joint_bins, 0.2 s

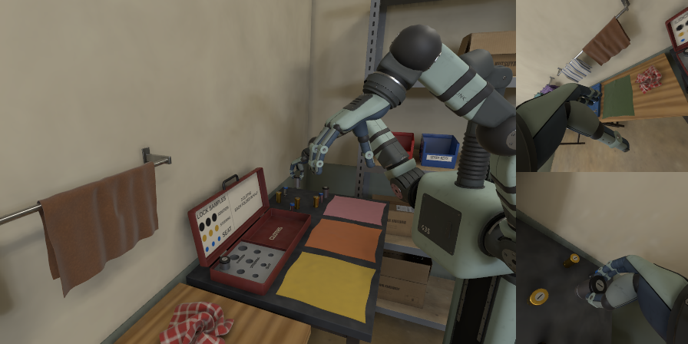R joints 155 28 -66 92 -17 -14 2, 334 -686 137, 0 0 -100, 55 -84 0, 26, tips 13 18 104, 20 57 105, 5 57 105, -8 36 47. L joints 158 1 22 39 73 -69 -61, 520 212 472, 0 0 -100, -100 0 0, 81, tips 13 10 103, 18 -89 104, 3 -89 105, -11 -90 102. Torso joints 598. Base. Camera 734 672 616, -14 -94 -30, -99 16 -2

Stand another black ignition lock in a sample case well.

127 106 139 154 132 138 133 36 128 128 128 128 128 128 128 128 128 128 128 128 128 128 128 128 128 128 128 255 128 128 128 128 128 128 128 128 128 128 128 128 128 128 128 128
